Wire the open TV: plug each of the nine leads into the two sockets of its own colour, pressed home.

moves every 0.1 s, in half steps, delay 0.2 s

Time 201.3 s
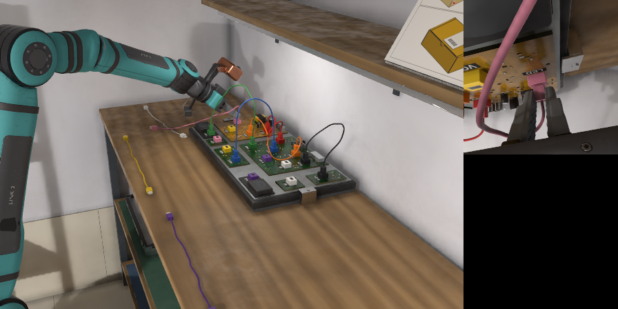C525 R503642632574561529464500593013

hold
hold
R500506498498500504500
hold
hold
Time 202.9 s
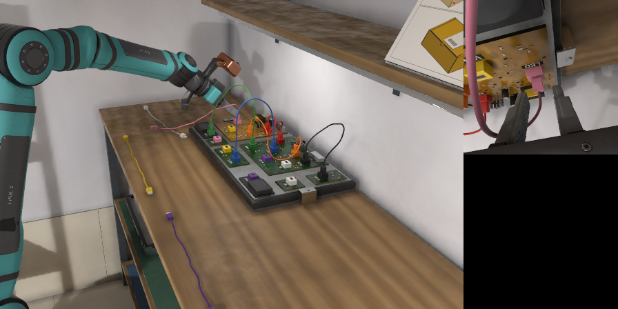C525 R495635631567569527466495594030

R361508515505540564500
R361512517502540570500
R361514515498538574500
R361512517494536576500
R361512517492530574500
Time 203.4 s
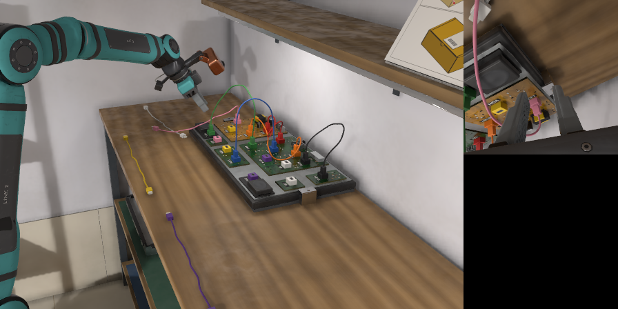C525 R472636634544588518493484598030

R367510515490526570500
R375510514489518562500
R389510512487512551500
R415522510488506539500
R444530505489504527500
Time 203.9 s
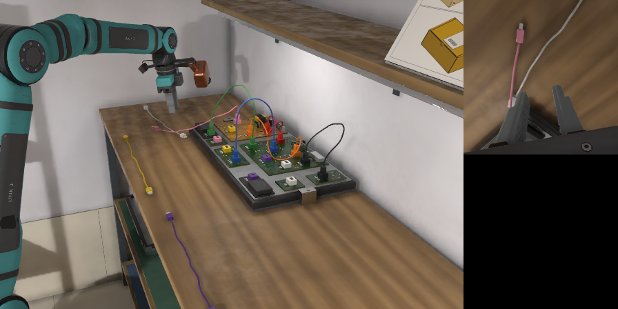C525 R444639638500600507518493598030

R470526500
hold
R494504498500500504500
hold
hold
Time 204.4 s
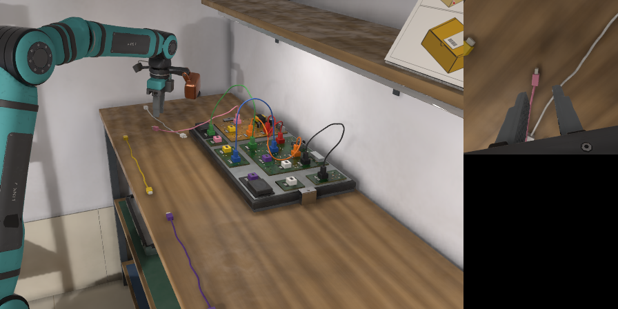C525 R437643639488599503520500598030

hold
R503510490500520500500
R503522482500540500500
R503534480500558500500
R499540482500560500500
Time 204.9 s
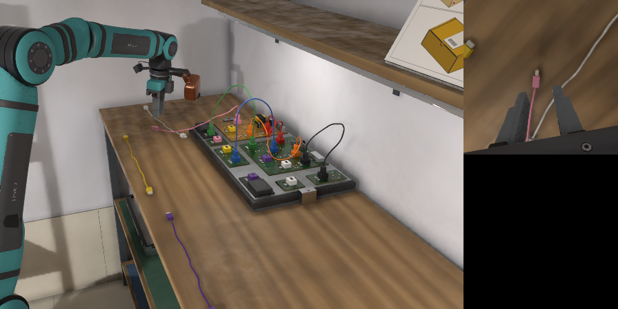C525 R437645637488599504532500595030

R497544490500546500500
R496544496
R496538500
R498528500
R498516498
